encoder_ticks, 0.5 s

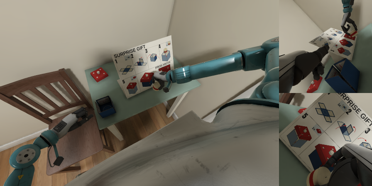R joints 74 77 -109 123 14 -41 79, 410 -321 106, 7 1 -100, 99 12 7, 26, tips 15 18 124, 15 73 125, 6 45 63. L joints -5 28 -11 116 -108 46 130, 394 126 115, 28 -41 -86, -50 71 -50, 0, tips 64 -96 80, 22 -62 93, 5 -63 98. Torso joints 364. Base. Camera 111 -33 627, 48 -26 -84, -48 -88 0
2893,2919,804,3445,2211,1580,2951,26,15,18,124,15,73,125,6,45,63,1995,2365,1927,3364,814,2576,3523,0,64,-96,80,22,-62,93,5,-63,98,364,0,0,2048

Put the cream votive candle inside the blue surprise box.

2948,2725,806,3474,2274,1475,2914,11,16,32,122,17,60,122,6,45,63,1995,2366,1928,3365,814,2576,3524,0,65,-95,80,22,-62,92,5,-63,98,364,0,0,2048
